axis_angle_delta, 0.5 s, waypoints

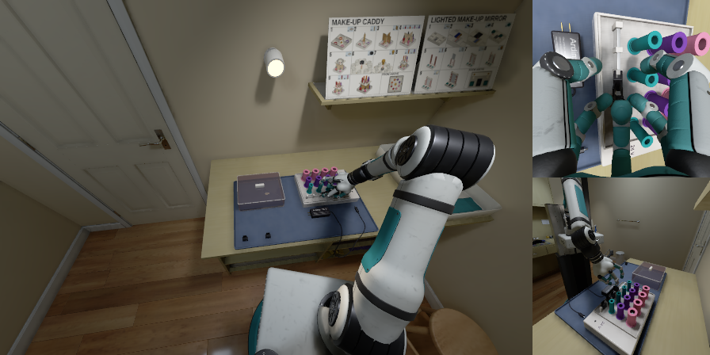R 611 -36 133, 21 42 -89, 84 -55 -6, 44, tips 0 -49 147, 47 -15 147, 12 16 147, 12 -17 99, -19 -6 147. Base. Camera 19 198 868, 64 10 -76, 16 -99 0

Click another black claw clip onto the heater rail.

position: 0.0 0.1 -1.7; rotation: -0.34 -0.18 0.92 0.2; gripper: 4.4; thumb: 0.0 0.0 0.0; index: 0.0 0.0 0.0; middle: 0.0 0.0 0.0; ring: 0.0 0.0 0.0; little: 0.0 0.0 0.1
base: 0.0 0.0 0.0
